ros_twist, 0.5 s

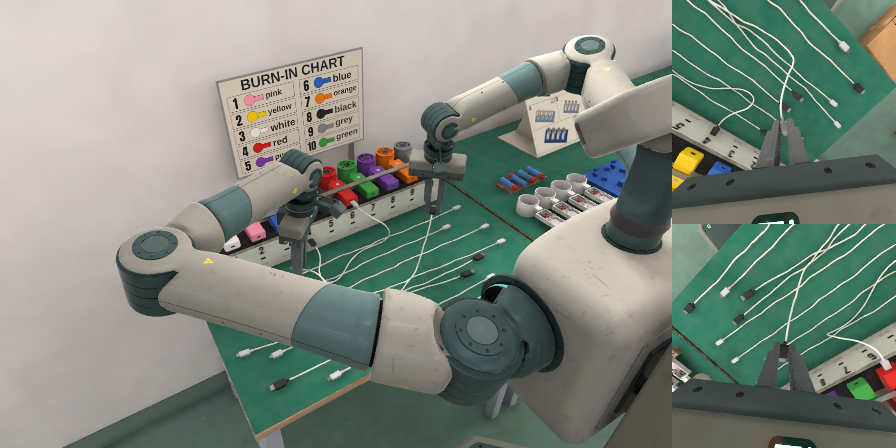R 562 -113 944, 8 -8 -99, 71 70 0, 16. L 554 277 943, 8 9 -99, -72 69 1, 12. Base. Camera -161 535 1657, 70 -35 -62, -49 -87 -5

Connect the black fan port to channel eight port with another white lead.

right_twist: {linear: {x: 0.075, y: 0.001, z: 0.016}, angular: {x: 0.00, y: 0.00, z: 0.59}}
right_gripper: {position: 0.000}
left_twist: {linear: {x: 0.104, y: -0.154, z: 0.020}, angular: {x: 0.01, y: 0.00, z: -0.72}}
left_gripper: {position: 0.000}
cmd_vel: {linear: {x: 0.000, y: 0.000}, angular: {z: 0.000}}
